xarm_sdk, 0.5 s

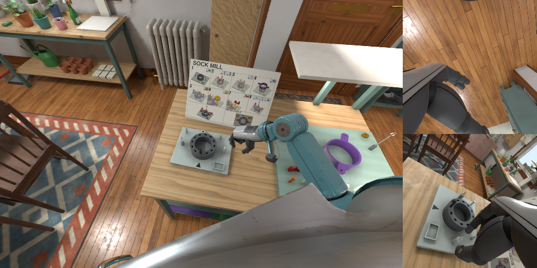R 363 -279 949, 2 1 -100, 84 55 2, 15, tips 15 25 124, 15 68 125, 7 43 74. L -258 381 718, -95 20 -25, -27 -9 96, 96, tips 15 12 123, 21 -106 124, 4 -106 125. Base. Head -21 54. Camera 96 -26 1505, 55 -21 -81, -36 -93 0
right.set_servo_cartesian([363.2, -278.8, 948.7, 178.7, 0.1, 123.3])
right.set_gripper_position(134)
right.move_thumb(15.2, 25.5, 124.2)
right.move_index(15.5, 68.0, 125.5)
right.move_middle(6.6, 43.1, 74.0)
left.set_servo_cartesian([-258.3, 381.2, 717.9, 104.4, 8.1, -100.1])
left.set_gripper_position(850)
left.move_thumb(15.2, 12.0, 123.1)
left.move_index(21.2, -105.7, 124.2)
left.move_middle(4.1, -106.2, 125.3)
base.move(0.0, 0.0, 0.0)
head.move(-20.9, 54.0)

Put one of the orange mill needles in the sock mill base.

right.set_servo_cartesian([281.5, -392.5, 944.0, 179.0, 0.1, 97.1])
right.set_gripper_position(131)
right.move_thumb(15.4, 26.0, 124.2)
right.move_index(15.2, 67.3, 125.4)
right.move_middle(6.6, 43.2, 73.6)
left.set_servo_cartesian([-258.3, 381.2, 718.0, 104.4, 8.1, -100.1])
